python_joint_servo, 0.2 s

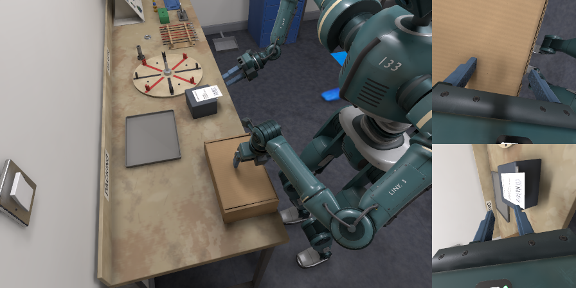R joints 2 101 -59 128 -54 -43 41, 380 -396 138, 91 6 -42, -41 -16 -90, 38. L joints 55 22 -73 104 -120 83 -16, 401 -9 91, 5 -27 -96, -100 -1 -5, 98. Torso joints 446. Base. Camera 628 501 849, -13 -62 -77, -97 23 -2
right.servo_j([0.029, 1.759, -1.036, 2.241, -0.946, -0.747, 0.711])
right.gripper.move(0.038)
left.servo_j([0.953, 0.387, -1.278, 1.811, -2.091, 1.453, -0.276])
left.gripper.move(0.098)
torso.move(0.446)
base.move(0.000, 0.000, 0.000)

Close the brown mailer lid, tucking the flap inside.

right.servo_j([0.058, 1.820, -1.044, 2.206, -0.991, -0.640, 0.918])
left.servo_j([0.952, 0.385, -1.278, 1.803, -2.082, 1.454, -0.280])
